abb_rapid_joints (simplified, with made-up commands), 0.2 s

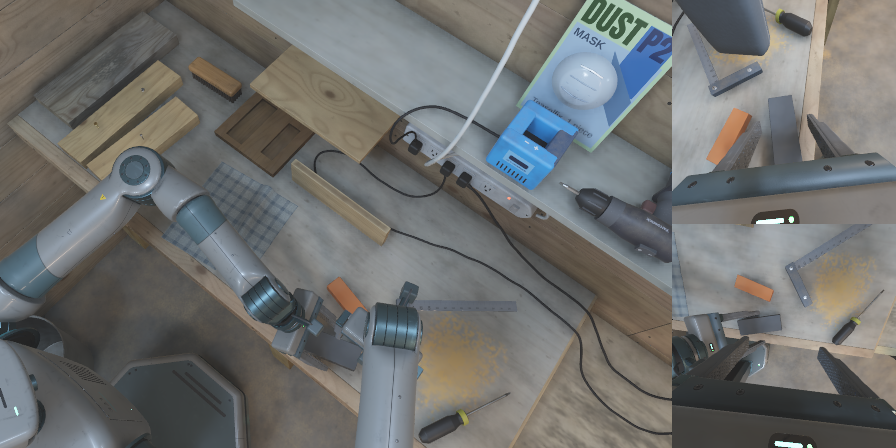R joints -16 135 27 105 133 -83 30, 495 -388 231, 0 0 -100, 0 -100 0, 128. L joints 104 -6 -93 97 -94 56 -146, 486 -304 65, 15 -50 -85, -96 -28 0, 85. Torso joints 619. Base. Camera 318 -373 1193, 34 19 -92, 61 -79 6
T_ROB_R: MoveAbsJ [-16.2,135.3,27.1,104.6,132.8,-83.4,29.5], v10, fine, tool0;
T_ROB_R: g_MoveTo 128.0;
T_ROB_L: MoveAbsJ [104.2,-5.9,-93.2,96.8,-93.7,56.4,-146.4], v10, fine, tool0;
T_ROB_L: g_MoveTo 85.0;
Set_torso [619.0];
Set_base [0.0,0.0,0.0];

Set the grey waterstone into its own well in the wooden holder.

T_ROB_L: MoveAbsJ [103.9,-5.7,-93.5,97.1,-94.1,56.2,-146.2], v10, fine, tool0;
Set_base [-0.1,-0.1,0.0];
